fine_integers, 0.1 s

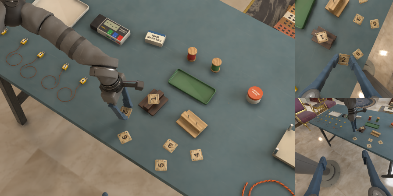R 365 -210 267, 25 70 -67, 96 -29 6, 124. L 613 102 71, 18 -17 -97, -68 -73 0, 34. Camera 366 -640 1575, 20 44 -88, 92 -39 1
36499,-21007,26677,-20065,-15288,-9455,12400,61308,10228,7098,28206,-11037,3543,3445

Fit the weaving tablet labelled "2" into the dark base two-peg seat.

36517,-21011,26667,-20070,-15289,-9451,12400,67229,11355,9166,29357,-8044,3906,2863
